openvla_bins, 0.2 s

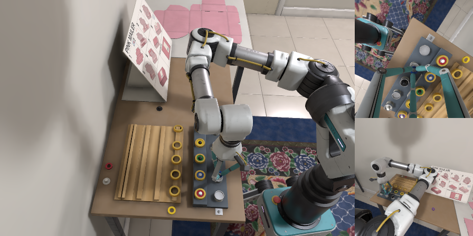R 141 184 940, -2 62 79, -100 -4 1, 13, tips 0 -10 197, 10 7 198, -14 5 199. Camera 907, 2 -62 -79

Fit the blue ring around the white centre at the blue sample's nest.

127 131 132 128 128 128 0 128 128 128 128 128 128 128 128 128
